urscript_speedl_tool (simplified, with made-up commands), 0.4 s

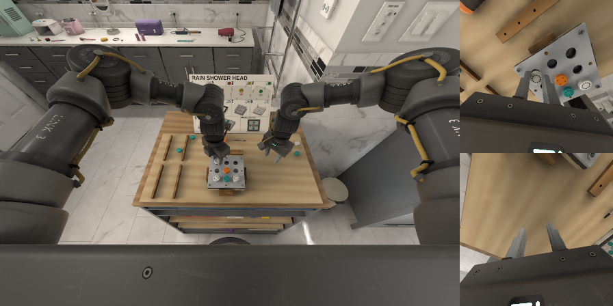R 184 559 380, 0 100 0, -70 0 71, 42. L -54 549 358, 0 100 0, 70 0 -71, 24. Base. Head 0 54. Camera 653, 0 81 58, 100 0 0

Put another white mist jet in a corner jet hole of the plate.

right: speedl(in_tool([-0.223, -0.087, 0.040, 0.00, 0.00, 0.00]), a=5)
right: rq_move(159)
left: speedl(in_tool([0.000, 0.001, 0.002, 0.00, 0.00, 0.00]), a=5)
left: rq_move(212)
set_base([0.000, 0.000, 0.000])
set_head([0.00, 0.00])
